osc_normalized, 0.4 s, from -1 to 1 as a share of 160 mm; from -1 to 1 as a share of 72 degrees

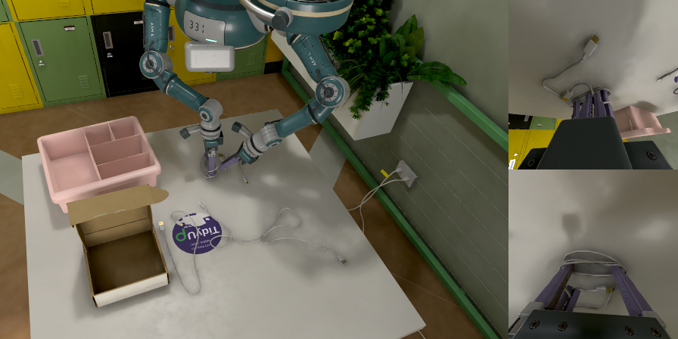R 195 59 764, 1 1 -100, -82 -57 -1, 73. L 201 112 787, 10 -61 -79, 99 9 5, 3. Camera 1058 471 1762, -66 -19 -72, -38 92 10

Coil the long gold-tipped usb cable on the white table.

[-0.002, -0.001, -0.002, -0.003, 0.005, 0.187, -0.94, 0.002, 0.073, 0.000, 0.005, 0.022, 0.013, 0.99]
